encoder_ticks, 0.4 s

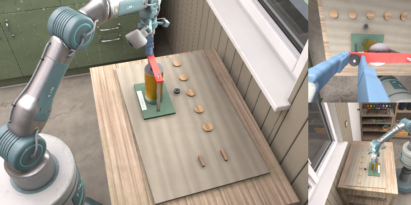R joints -50 41 68 -3 74 -127, 462 494 255, 0 -6 -100, -5 -100 6, 27. Torso joints 200. Base. Camera 439 -571 1182, 3 64 -77, 100 -4 0
1482,2514,2817,2019,2891,606,27,200,0,0,2048

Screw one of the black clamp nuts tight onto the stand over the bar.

1487,2514,2816,2066,2898,1199,14,200,0,0,2048
